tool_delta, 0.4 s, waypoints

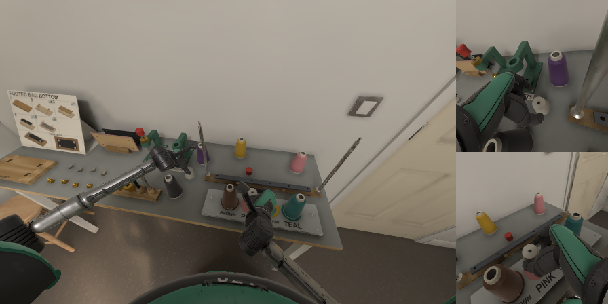R 88 495 283, -31 73 61, 89 -1 46, 21, tips 15 20 124, 15 68 125, 6 45 62, -10 43 56, -22 41 51. L -187 525 435, 23 96 12, 44 0 -90, 39, tips 16 -10 125, 15 -84 126, 6 -43 74, -10 -41 66, -22 -39 59. Base. Head 4 44. Camera 596, 0 71 71, 100 0 0

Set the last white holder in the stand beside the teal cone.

R470500531500500500484t501517496i502484495m500500500r500499500l501500500 L496501535500500500493t500496500i500506500m500500500r500500499l501500500 B500500500
